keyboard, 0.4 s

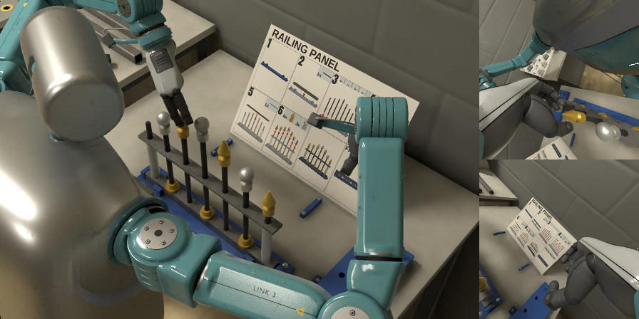R 194 766 733, -16 98 6, 43 1 90, 27, tips 16 18 106, 16 76 108, 6 44 74. L -118 804 895, 26 96 6, -32 2 95, 36, tips 15 -21 125, 24 -72 125, 7 -72 125. Base. Camera 1117, 0 73 69, 100 0 0

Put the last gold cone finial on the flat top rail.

L> a2 r23 w11 q4 j1 x1
